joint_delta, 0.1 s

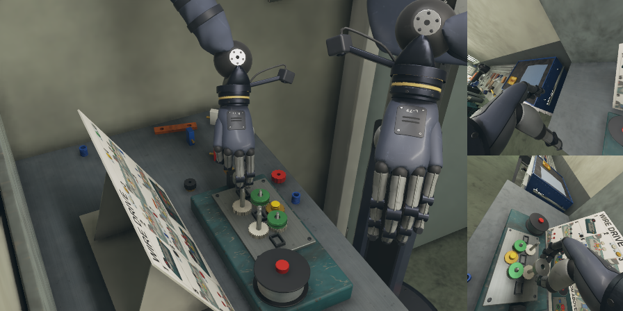R joints -2 98 -68 137 150 34 -79, 251 -325 1023, 1 -1 -100, 95 31 0, 32, tips 15 24 125, 24 71 126, 6 70 125, -10 43 56, -22 42 51. L joints 94 7 -94 101 -123 89 -85, 503 -78 1239, 0 0 -100, -100 0 0, 96, tips 15 12 123, 21 -106 124, 4 -106 125, -13 -107 122, -28 -104 102. Torso joints 930. Camera 1074 -126 1739, -76 -20 -62, -26 97 0

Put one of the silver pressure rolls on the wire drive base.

R500493502493503498496486t502517496i499490498m500493498r500500500l501499501 L500500500500500500500500
